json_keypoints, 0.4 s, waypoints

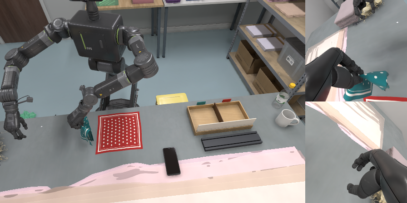R 603 -256 133, 0 0 -100, 95 33 0, 40, tips 15 19 124, 24 74 126, 7 75 125, -10 40 66, -21 39 59. L 524 54 189, 1 0 -100, -66 75 -1, 0, tips 14 -35 126, 25 -48 125, 6 -50 126, -10 -43 56, -22 -42 51. Base. Camera 997 555 1081, -62 -13 -77, -21 98 1
{"right": {"points": [602.9, -256.2, 252.8, 574.7, -265.5, 132.7, 631.5, -245.9, 132.8], "thumb": [14.8, 19.3, 124.3], "index": [23.6, 73.9, 125.7], "middle": [6.6, 74.8, 125.2], "ring": [-9.8, 39.8, 66.4], "little": [-21.4, 39.2, 59.3]}, "left": {"points": [523.5, 54.2, 308.5, 517.9, 61.4, 188.5, 531.1, 46.3, 188.6], "thumb": [13.7, -34.8, 126.0], "index": [24.6, -48.0, 124.9], "middle": [5.8, -49.8, 126.2], "ring": [-10.0, -43.4, 55.6], "little": [-21.9, -42.0, 50.7]}, "base": [0.0, 0.0, 0.000]}

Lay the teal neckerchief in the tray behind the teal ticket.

{"right": {"points": [602.8, -255.9, 253.2, 574.6, -265.2, 133.1, 631.5, -245.6, 133.3], "thumb": [14.9, 19.0, 124.3], "index": [23.6, 74.0, 125.7], "middle": [6.6, 74.8, 125.1], "ring": [-9.8, 39.9, 65.8], "little": [-21.2, 39.3, 59.3]}, "left": {"points": [492.7, 204.1, 313.4, 485.1, 209.8, 193.3, 501.5, 198.2, 193.4], "thumb": [16.1, -56.8, 118.6], "index": [22.0, -41.7, 122.1], "middle": [5.1, -41.0, 121.5], "ring": [-10.0, -43.0, 55.6], "little": [-21.2, -41.1, 51.4]}, "base": [-0.1, 0.0, 0.000]}
